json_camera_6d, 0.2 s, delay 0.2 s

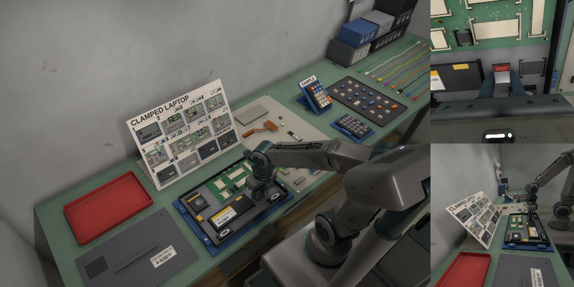R 161 186 1121, 2 68 73, 80 -45 40, 29. Base. Camera 986, -2 -68 -73
{"arm": {"position": [0.161, 0.186, 1.121], "rotation": [-0.599, -0.579, 0.552, 0.800, -0.449, 0.398], "gripper": 0.029}, "base": [0.000, 0.000, 0.000]}

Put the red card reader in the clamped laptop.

{"arm": {"position": [0.161, 0.184, 1.119], "rotation": [-0.599, -0.576, 0.556, 0.800, -0.450, 0.396], "gripper": 0.000}, "base": [0.000, 0.000, 0.001]}
